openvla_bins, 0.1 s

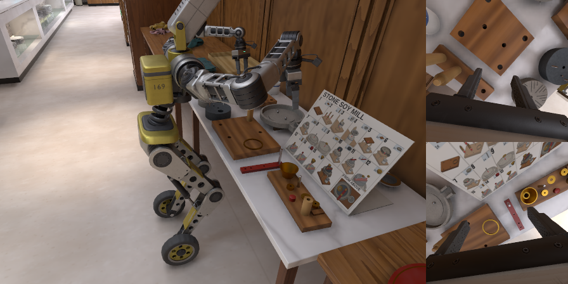R 291 -159 1023, 17 83 53, -5 54 -84, 110. L 170 -410 1608, 11 93 35, -69 33 -64, 56. Base. Camera 697, 1 -84 -54

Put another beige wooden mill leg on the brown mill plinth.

128 128 128 128 128 128 255 128 121 139 130 109 112 130 128 128 128
